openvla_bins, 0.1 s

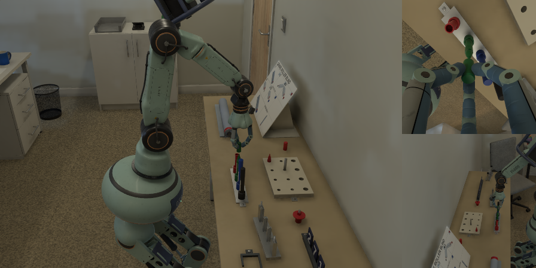R 156 40 1613, 1 87 49, 39 44 -80, 12, tips 0 -14 146, 11 6 146, -13 8 146. Base. Camera 1793, -1 -87 -49

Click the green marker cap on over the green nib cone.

128 130 129 128 128 128 18 128 131 125 125 126 124 130 126 124 128 128 128
